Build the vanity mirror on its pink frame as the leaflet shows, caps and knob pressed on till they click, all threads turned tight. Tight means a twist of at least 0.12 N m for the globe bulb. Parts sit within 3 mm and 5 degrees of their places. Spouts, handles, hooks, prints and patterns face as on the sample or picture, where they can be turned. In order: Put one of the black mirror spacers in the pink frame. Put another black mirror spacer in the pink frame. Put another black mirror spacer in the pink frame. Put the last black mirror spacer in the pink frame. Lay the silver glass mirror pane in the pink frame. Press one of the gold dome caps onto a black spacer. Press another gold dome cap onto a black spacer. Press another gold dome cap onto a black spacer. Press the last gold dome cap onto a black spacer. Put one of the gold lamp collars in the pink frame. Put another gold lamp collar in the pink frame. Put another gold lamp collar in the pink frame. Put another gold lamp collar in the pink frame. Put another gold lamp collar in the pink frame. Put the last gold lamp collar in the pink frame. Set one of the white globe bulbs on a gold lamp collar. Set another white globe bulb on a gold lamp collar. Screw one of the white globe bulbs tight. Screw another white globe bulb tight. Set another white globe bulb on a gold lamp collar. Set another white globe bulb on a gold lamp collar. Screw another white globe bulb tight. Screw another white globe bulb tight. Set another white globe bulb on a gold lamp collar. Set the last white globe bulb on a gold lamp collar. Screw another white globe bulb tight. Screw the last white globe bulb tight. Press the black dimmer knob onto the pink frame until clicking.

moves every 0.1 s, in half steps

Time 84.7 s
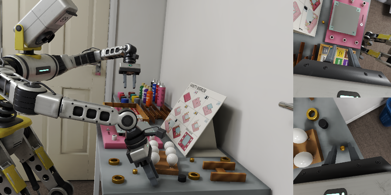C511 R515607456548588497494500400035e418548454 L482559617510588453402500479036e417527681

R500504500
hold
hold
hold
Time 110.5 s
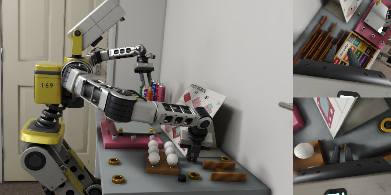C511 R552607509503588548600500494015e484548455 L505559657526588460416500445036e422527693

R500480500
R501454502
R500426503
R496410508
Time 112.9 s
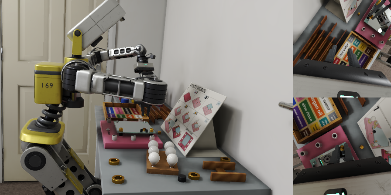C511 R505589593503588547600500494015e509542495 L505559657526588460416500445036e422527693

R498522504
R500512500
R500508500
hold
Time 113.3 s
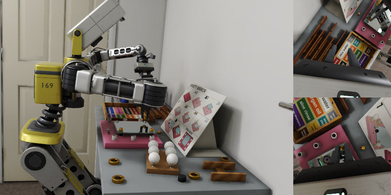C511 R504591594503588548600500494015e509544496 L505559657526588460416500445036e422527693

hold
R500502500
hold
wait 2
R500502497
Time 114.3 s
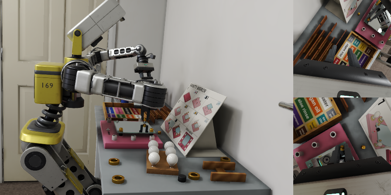C511 R505594593503588548600500494015e509545495 L505559657526588460416500445036e422527693

R500514500
R501516502
R501516502
R501524502e500506503
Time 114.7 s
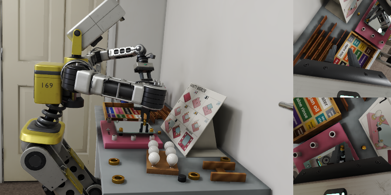C511 R505595593503588548600500494015e509546495 L505559657526588460416500445036e422527693

R500530503e501504504
R500534503e501508504
R500538503e501514507
Re499520508
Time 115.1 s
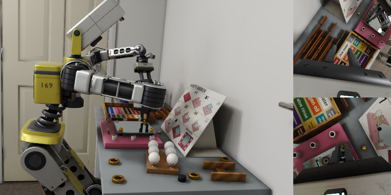C511 R505595593503587549600500494015e509546494 L504559657526588460416500445036e422527693

R503536503496500501500
hold
hold
R501522502
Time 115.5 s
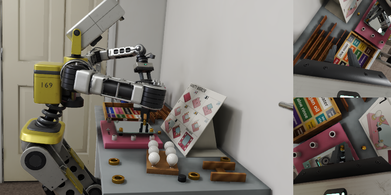C511 R505595593504587549600499494015e509546494 L504559657526588460416500445036e421527693

R500510500
R500502500
R500496500
hold
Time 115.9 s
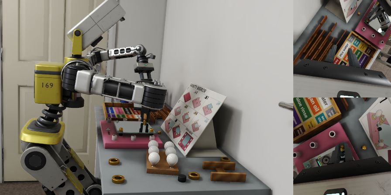C511 R505595593503588548600500494015e509546495 L505559657526588460416500445036e421527693

hold
R502496499500500500520
hold
hold
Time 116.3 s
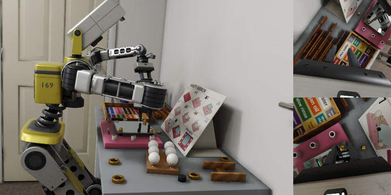C511 R505595593503588548600500494035e509546495 L505559657526588460416500445036e421527693

hold
hold
hold
R500482500
R504462499
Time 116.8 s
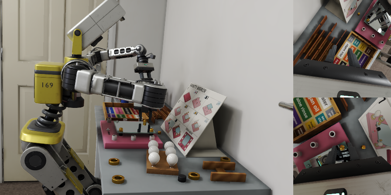C511 R505595593503588548600500494035e509545495 L505559657526588460416500445036e421527693

R517452496
R535456492
R562466488
R580484484
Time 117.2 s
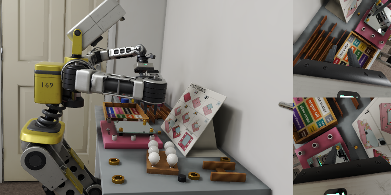C511 R513584591503588548600500494035e509541493 L505559657526588460416500445036e421527693

R573516485
R550550488
R523568494
R507570497
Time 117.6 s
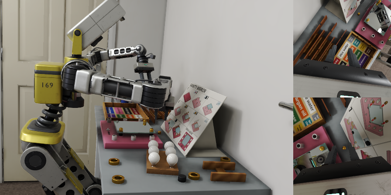C511 R524590589503588548600500494035e508545492 L505559657526588460416500445036e421527693

R500558500e498518501
R500540500e500510503
R500520500
R500510500
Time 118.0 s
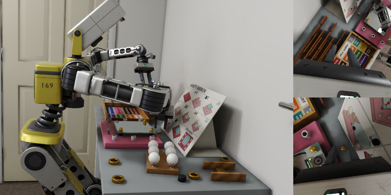C511 R524601589503588548600500494035e508549492 L505559657526588460416500445036e422527693

R500506500
hold
hold
hold
R499506498
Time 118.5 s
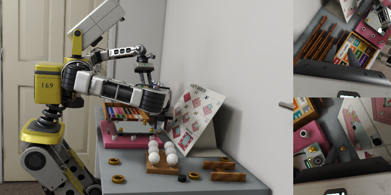C511 R524602589503588548600500494035e508549492 L505559657526588460416500445036e422527693

R497514497
R497520497
R499520498
R500516500
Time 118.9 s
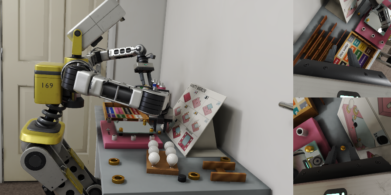C511 R524606588503588548600500494035e508551492 L505559657526588460416500445036e422527693

R500510500
hold
hold
hold
R500500500500500500465
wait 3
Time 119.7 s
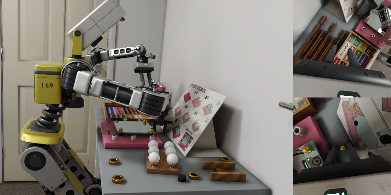C511 R524607588503588548600500494035e508552492 L505559657526588460416500445036e422527693

hold
hold
hold
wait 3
R500482500500498500500
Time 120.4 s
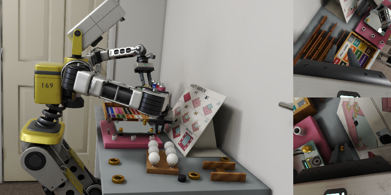C511 R524607588503588548600500494015e508552492 L505559657526588460416500445036e422527693

R500460500500496500500
R500434500500490500500
R494418499500484500500
R480412501500480500500
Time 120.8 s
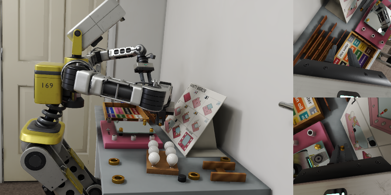C511 R523594588500588548600500501015e508546491 L505559657526588460416500445036e422527693

R460418499498480501500
R436440497498480501500
R417464495500480500500
R404488495501478502500
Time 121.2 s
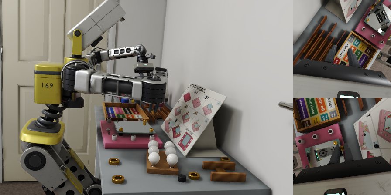C511 R510581588493588547599500516015e508540490 L505559657526588460416500445036e422527693

R399506496501478502500
R398516495500478500500e501500507
R398516495500478500500
R401514495500480503500
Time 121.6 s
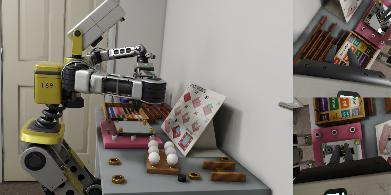C511 R488583587485588545595499532015e509540491 L505559657526588460416500445036e422527693

R408516494500482503500
R425516496500484500500
R443518497500486500500
R466522499
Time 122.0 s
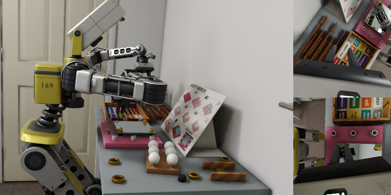C511 R472587586480588543590500543015e510543495 L505559657526588460416500445036e422527693

R487524500
R497520500500498500500
R500514500
R500508500
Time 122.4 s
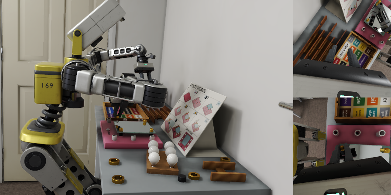C511 R470591586478588543589500545015e509545496 L505559657526588460416500445036e422527693

R500504500
R500502500
hold
hold
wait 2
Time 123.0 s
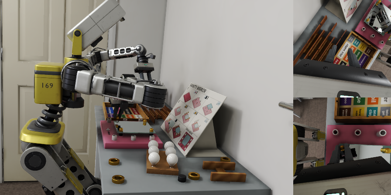C511 R470591586479588543589500545015e509546496 L505559657526588460416500445036e422527693

R504504499
R506508498
R504510499
R500510500
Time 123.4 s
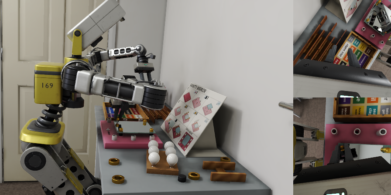C511 R471593586479588543589500545015e509546495 L505559657526588460416500445036e422527693

R500514500
R500516500
R500516500
R498516501
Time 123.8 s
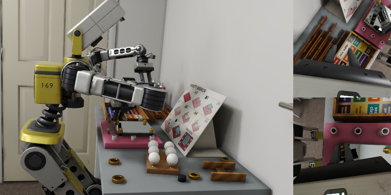C511 R471595586478588543589500545015e509548495 L505559657526588460416500445036e422527693

R500524503
R500528503e499508506
R500534503
R500536503
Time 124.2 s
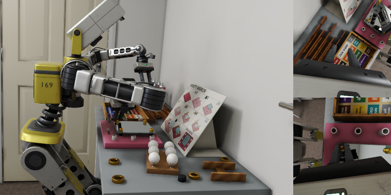C511 R471595586478587544589499545015e509548494 L504559657526588460416500445036e421527693

hold
hold
hold
R500524503
R501510502
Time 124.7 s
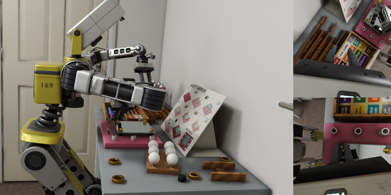C511 R471595586478587544589499545015e509548494 L505559657526588460416500445036e421527693

R501504502
R501498502
R501496502
hold
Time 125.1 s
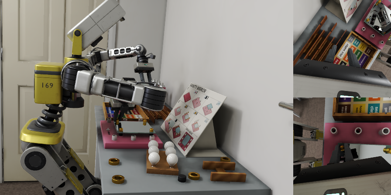C511 R471595586478588543589500545015e509547495 L505559657526588460416500445036e421527693

hold
R500496500500500500520
hold
R502498499
hold
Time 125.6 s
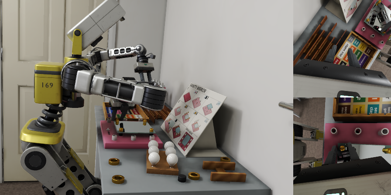C511 R471595586479588543589500545035e509547495 L505559657526588460416500445036e422527693

hold
hold
hold
R500482500 L493508516500500500522
R503464497 L483516537500498500500
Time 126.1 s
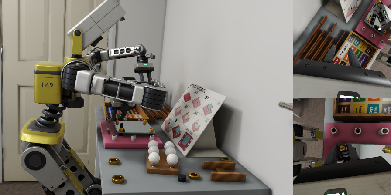C511 R471595586478588543589500545035e509546495 L505559658526588460416500445039e421527694

R515458490503500500500 L475526561500496500500
R529462479505500503500 L469534579500496500500
R546474465507500505500 L464540589500496500500
R562486455508500504500 L460542591500496500500
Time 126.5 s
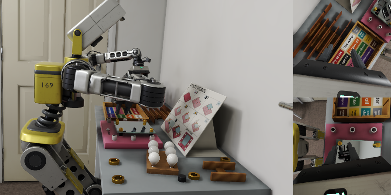C511 R475586582477586545589500545035e507543486 L499566672527588460418500443058e412533694

R574492448508500504500 L462540590500494500500
R581494445508500504500 L463540591501494502500
R583496441508500504500 L462542593501494502500
R583494441509500505500 L462542593
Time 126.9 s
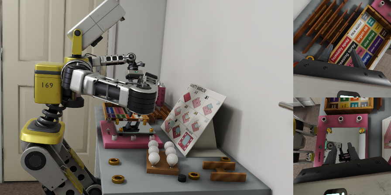C511 R494584569475582551590500545035e498545470 L490575694529588462420499440058e406537694

R583494441509500505500 L460540591500496500500
R583494441508500504500 L462540590500494500500
R582494442508500504500 L465538584
R580494443508500504500 L469538576503496500500
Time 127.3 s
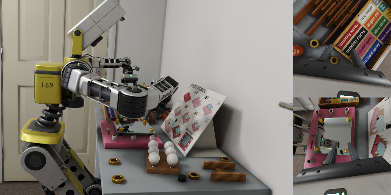C511 R512582556472577557590500544035e492547462 L482584714530587462422499437058e406538694

R574496448507500505500 L476542563503496500500
R563496454505500503500e497498497 L481548546500496500500
R546498468504500502500e503492500 L488554530500496500500
R529498479503500500500e503496500 L492558519e514504502
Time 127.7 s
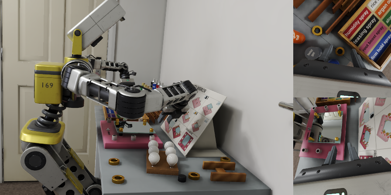C511 R524581547470574560590501544035e492546461 L478593724531588463424499435058e409538694

R514498492 L496550508e511500501
L501534502e508498501
R500502500 L500522500501498502500e503502500
L500512500e498500501
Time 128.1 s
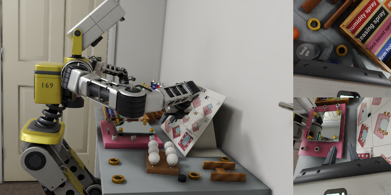C511 R527581545470573561590500544035e492547461 L477603726531588464425500434058e412538694

Le498500501
hold
hold
L497508500
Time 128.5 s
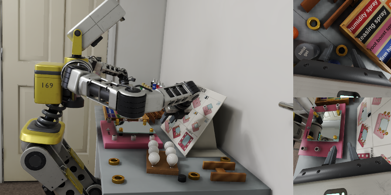C511 R527581545470573561590500544035e492546461 L477603726531588464425500434058e412539694

L497514500
L497516500
L500512500
L500510500
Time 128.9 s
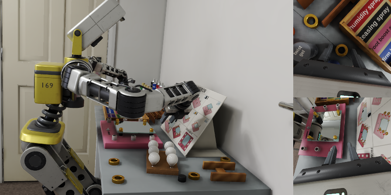C511 R527581545470573561590500544035e492546461 L476606726531588464425499434058e412539694

L500508500
hold
hold
hold
L500500500500500500476
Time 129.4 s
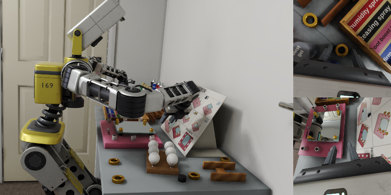C511 R527581545470573561590500544035e492546461 L476607726531588464425499434058e412539694

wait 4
L500500500500500500495
hold
hold
L500480500500502500500
